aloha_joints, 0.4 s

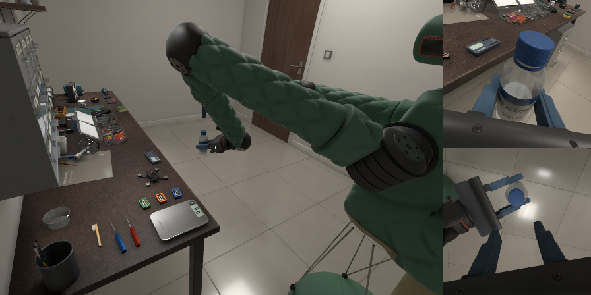R joints 90 -7 -77 72 86 -102 143, 747 336 231, 0 0 -100, 90 44 0, 46. L joints -56 141 25 127 -157 86 140, 746 375 93, 79 51 -35, 54 -84 -1, 43. Torso joints 547. Camera -86 846 586, 72 -51 -46, -55 -83 7
[-0.983, 2.454, 0.431, 2.223, -2.746, 1.502, 2.440, 0.39, 1.568, -0.120, -1.343, 1.259, 1.493, -1.778, 2.488, 0.42, 0.547]

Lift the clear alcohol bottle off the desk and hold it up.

[-0.984, 2.472, 0.439, 2.222, -2.766, 1.474, 2.431, 0.32, 1.558, -0.148, -1.360, 1.231, 1.476, -1.760, 2.477, 0.42, 0.546]
